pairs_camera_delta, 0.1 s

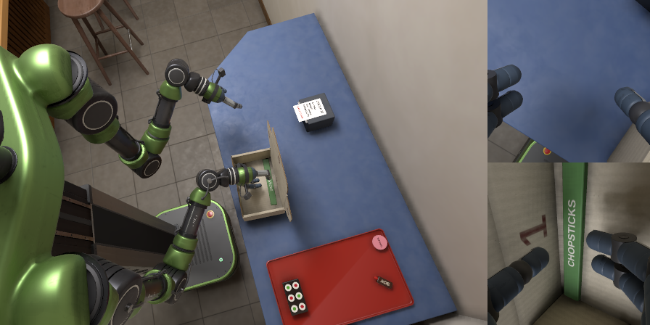R 71 67 1121, 62 17 77, -75 42 51, 32, tips 0 -25 146, 12 23 146, -12 26 147. L -50 -235 1105, 50 4 86, 68 59 -42, 76, tips 0 47 145, 12 -46 147, -12 -46 147. Base. Camera 1137, -9 -34 -93

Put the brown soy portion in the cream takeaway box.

R: position x=-29 y=+9 z=-54 rotation rx=+10.1 ry=-2.5 rz=+5.5 grip=+7 thumb thumb_x=+0 thumb_y=-4 thumb_z=+0 index index_x=+0 index_y=+5 index_z=+0 middle middle_x=+0 middle_y=+2 middle_z=+0 | L: position x=+0 y=+0 z=+0 rotation rx=+0.0 ry=+0.1 rz=+0.0 grip=+1 thumb thumb_x=+0 thumb_y=+0 thumb_z=+0 index index_x=+0 index_y=+0 index_z=+0 middle middle_x=+0 middle_y=+0 middle_z=+0 | base forward=+0 left=+0 turn_left=+0.0
